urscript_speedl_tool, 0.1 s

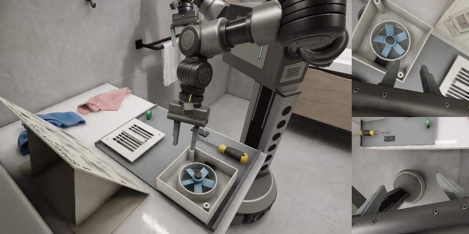R 47 254 920, 4 90 -43, -91 20 35, 110. L 25 416 438, -12 95 -29, -93 0 37, 44. Base. Camera 527, 0 59 81, 100 0 0

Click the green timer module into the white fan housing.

speedl(in_tool([0.000, 0.000, 0.000, 0.00, 0.00, 0.00]), a=5) # right
rq_move(0) # right
speedl(in_tool([-0.203, 0.160, -0.067, 0.42, -0.27, -1.28]), a=5) # left
rq_move(153) # left
set_base([0.000, 0.000, 0.00])
